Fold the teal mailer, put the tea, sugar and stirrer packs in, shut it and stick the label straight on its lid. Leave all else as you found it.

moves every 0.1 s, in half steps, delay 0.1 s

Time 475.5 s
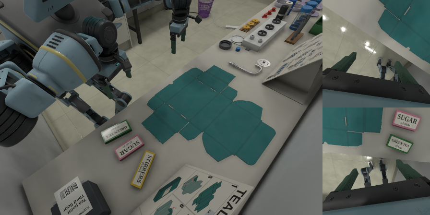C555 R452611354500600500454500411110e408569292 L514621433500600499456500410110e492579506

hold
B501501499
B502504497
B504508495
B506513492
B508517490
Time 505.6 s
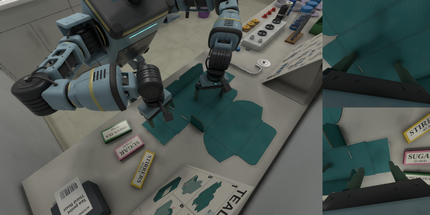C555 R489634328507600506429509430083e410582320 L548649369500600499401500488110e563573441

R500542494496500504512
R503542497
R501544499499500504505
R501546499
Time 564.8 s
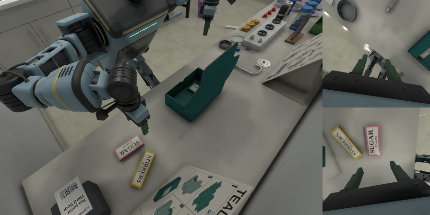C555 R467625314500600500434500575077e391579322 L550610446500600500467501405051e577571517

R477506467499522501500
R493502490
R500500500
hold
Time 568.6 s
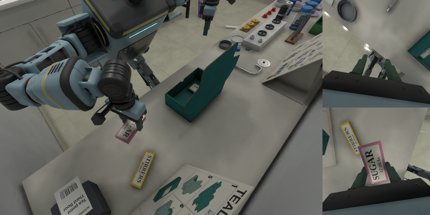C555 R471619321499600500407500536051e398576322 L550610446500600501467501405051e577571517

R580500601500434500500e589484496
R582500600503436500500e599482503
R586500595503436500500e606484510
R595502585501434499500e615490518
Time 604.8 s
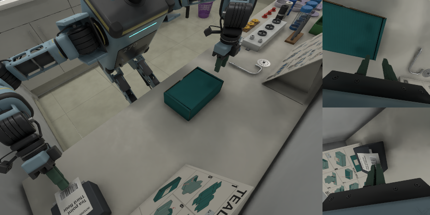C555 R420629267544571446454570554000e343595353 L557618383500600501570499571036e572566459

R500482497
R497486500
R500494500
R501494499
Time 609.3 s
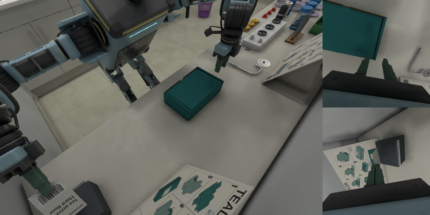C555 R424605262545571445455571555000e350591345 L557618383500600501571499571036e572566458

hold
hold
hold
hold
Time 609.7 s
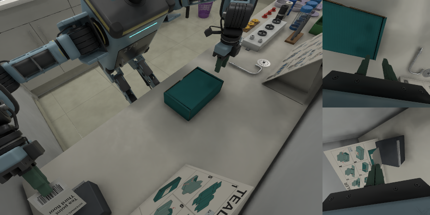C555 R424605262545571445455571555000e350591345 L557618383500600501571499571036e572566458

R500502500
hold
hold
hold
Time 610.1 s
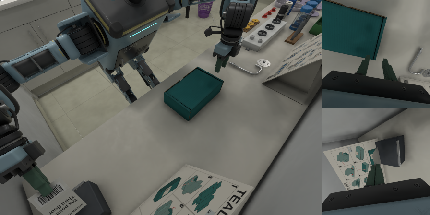C555 R424606262545571445455571555000e350591345 L557618383500600501571499571036e572566458

R529498530
R560498562501498501500
R577496579502498504500
R578498580503498503500
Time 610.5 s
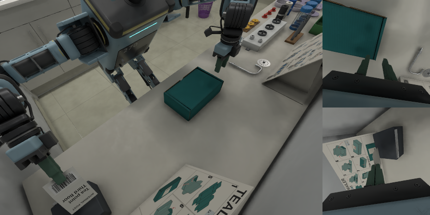C555 R434605272544572446454570555000e351590344 L557618383500600501571499571036e572566458

R581498583503498503500
R583498584503498503500
R586498587503498503500
R586498587504498504500
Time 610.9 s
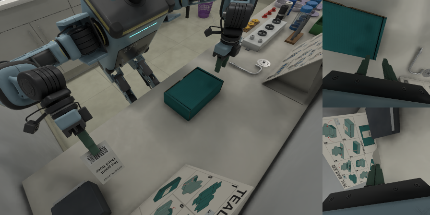C555 R453605290543574448452568555000e358587338 L557618383500600501571499571036e572566458

R584498586e564468459 Le500502500
R584498586503498503500
R584496586504498501500
R586500587506498503500
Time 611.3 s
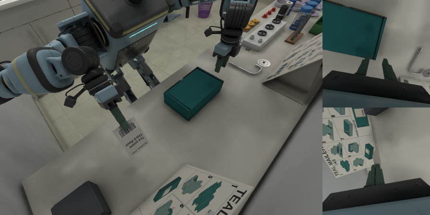C555 R471604309542576450450565557000e374580328 L557618383500600501571499571036e572566458

R584498586503498503500e600458468
R584498586503498503500e608454476
R584496586503498503500
R584496586503498503500
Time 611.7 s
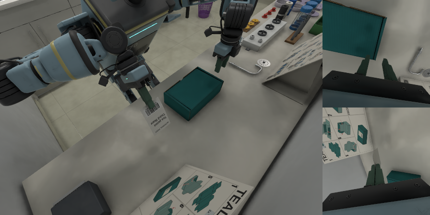C555 R490603327541578453447563558000e397571323 L557618383500600501571499571036e572566458

R584498586504498501500
R584498586504496501500e621464515
R584498586503496503500
R584496586503498503500
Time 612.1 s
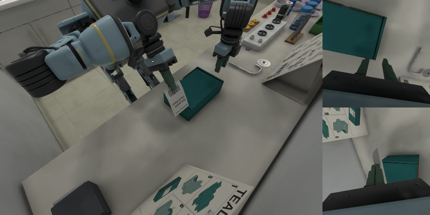C555 R508603345541580455445560558000e424563325 L557618383500600501571499571036e572566458

R581498586
R576498580503498503500
R571498573e587482547
R562498565503498500500
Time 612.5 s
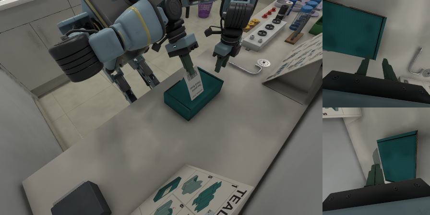C555 R525602362539582457443558559000e447560335 L557618383500600501571499571036e572566458

R539498540
hold
R500500500
hold
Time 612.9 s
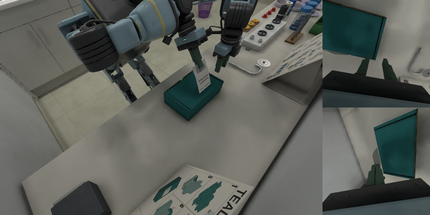C555 R530602368539582458443558559000e453559338 L557618383500600501571499571036e572566458

R500502500
R501514499
R500530497
R500536497
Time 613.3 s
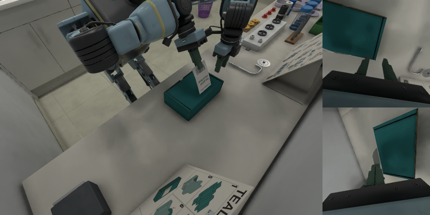C555 R530605367540582458443557559000e453561338 L557618383500600501571499571036e572566458

R500536500 L499500499
R489534512
R477532525
R474534525
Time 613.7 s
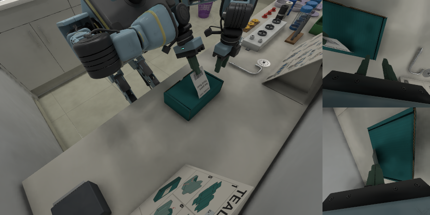C555 R528613370540582458443558559000e454564337 L557618383500600501571499571036e572566458

R476538522 L494502494
R483540517 L465510473
R488538513 L432520449
R490536507 L418530430501502499500
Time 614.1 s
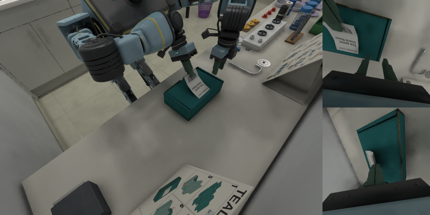C555 R524621374540582458443558559000e456567337 L550620378500600501571500571036e569567452

R493532504e506512500 L422536423
R499522501e503506500 L438544438500500500500
R500514500e503502503 L459544459
Re500500500 L481538482
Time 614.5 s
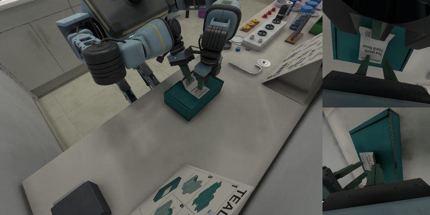C555 R523626374539582458443558559000e456569337 L536629365500600502571499570036e559572437

R501500501 L494526494
L500518500
L501514501
hold
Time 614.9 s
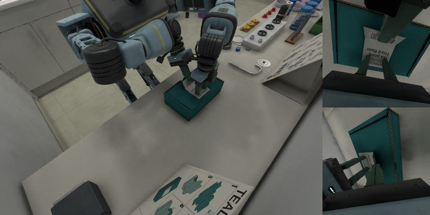C555 R523626374540582458444558559000e456569337 L535631364500600500571500571036e559573436

L501514501
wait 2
R500502500501500501518
hold
R500500500
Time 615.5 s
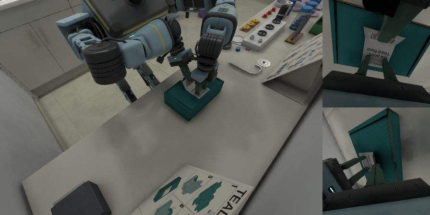C555 R523627374539582458443557559010e456569337 L535631364500600500571500571036e559573437

hold
R489498509503500503500
R471496525509500508500
R447486515514500514500
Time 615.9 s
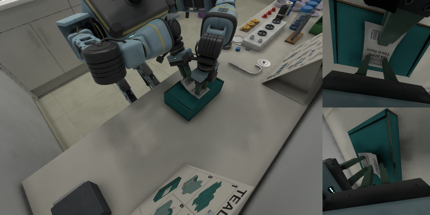C555 R521626376538583460442555560018e456569337 L535631364500600500571500571036e559573436

R426476479519502518500
R414468451519500521500
R408468443520496522500
R402470446519490524511 L501508501
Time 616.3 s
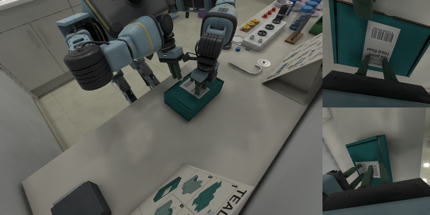C555 R505621372527592471436539566018e438569327 L535631364500600500571500571036e559573437

R397476452515482525500e383502466 L501496501
R393480456513476524517e383504477 L495486509
R392480460515476522500e384510486 L482480519
R392478460515476522508 L472488529
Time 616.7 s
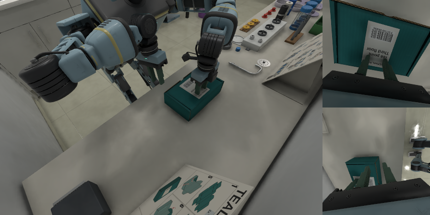C555 R483616362514598485422520560037e413570322 L534629365500600501571499570036e559571437

R397480460515476519500 L471502530e507488513
R409484465513478518505 L481514523
R424488472513482515500 L489524512
R450490480509486511500 L497524503
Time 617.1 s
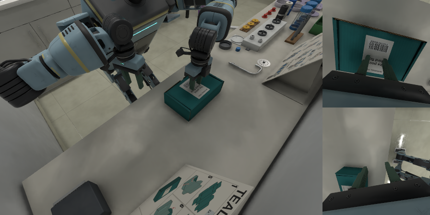C555 R462612355503600497412504547050e393574323 L529631370501600501571499570036e561570439

R477496489 L500512500
L501506501
L501494501
L494484506
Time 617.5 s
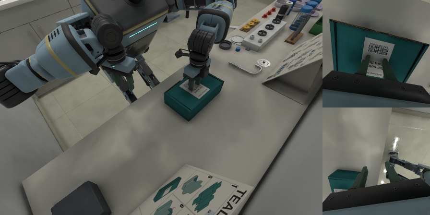C555 R457611353500600500410500543050e390575323 L529632370500600500571500570036e561570440

L482478519
L474488528
L471502530
L478514523
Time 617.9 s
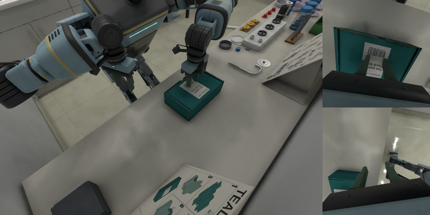C555 R457611353500600500410500543050e390575323 L525629375501600501571499570036e562568441

L489522512
L497524503
L500514500
L500502500
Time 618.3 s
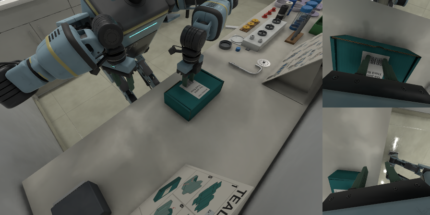C555 R457611353500600500410500543050e390575323 L523632377501600500571499570036e563570442

L500490500
L503468508501502501500
L509442522500506500500
L521438550500514500500
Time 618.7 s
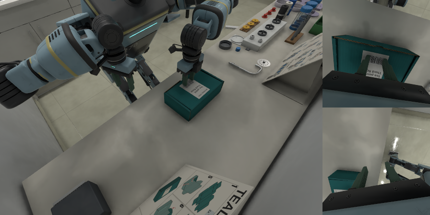C555 R457611353500600500410500543050e390575323 L523627378500600501572499570036e563566444

L533456581500524500500e539476575
L544472602500530500505e548484598
L544480611501530501500
L544482611501530501500
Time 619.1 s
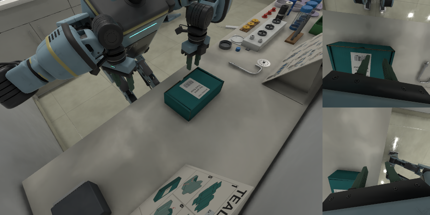C555 R458611353500600500410500543050e390575323 L531618396500600500583500556041e573563464

L544482611503532500500
L544482611503532500505
L544482611500532500500e516512623
L544482611500530500500e507518626
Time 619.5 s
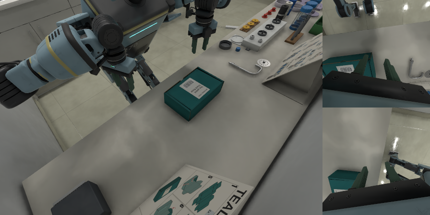C555 R458611353500600500410500543050e390575323 L540614420500600501594499535046e579566489

L541482608503530500500e500524622
L538486597503528500504e491524608
L533488578501522501500
L521492553501516501500
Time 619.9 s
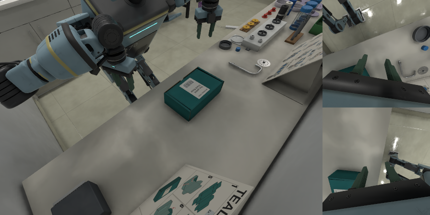C555 R458611353500600500410500543050e390575323 L548611441501600500599499515050e578571513

L510496524
hold
L500500500
hold
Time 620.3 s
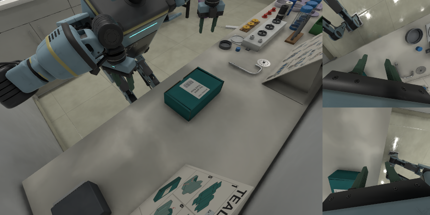C555 R457611353500600500410500543050e390575323 L550610446500600501600500510050e577572516

hold
hold
hold
hold
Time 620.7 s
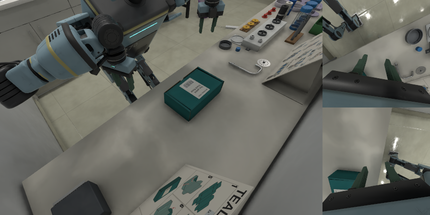C555 R458611353500600500410500543050e390575323 L550610446500600501599500510050e577572516

hold
hold
hold
hold
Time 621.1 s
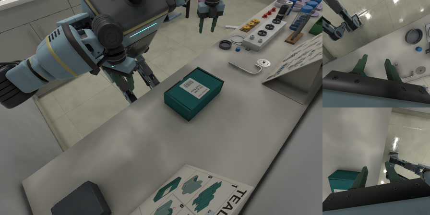C555 R458611353500600500410500543050e390575323 L550610446500600501599500510050e577572516

done
